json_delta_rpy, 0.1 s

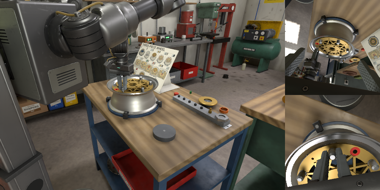R 362 -167 145, 0 0 -100, -5 100 0, 16. L 535 110 307, -21 -60 -77, 94 -33 0, 110. Base. Camera -295 -621 477, 80 42 -43, 46 -89 -1

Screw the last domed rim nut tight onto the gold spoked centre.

{"right": {"position": {"x": 0.0, "y": 0.0, "z": -1.6}, "rotation": {"roll": 0.0, "pitch": 0.0, "yaw": -1.5}, "grip": 0.00}}
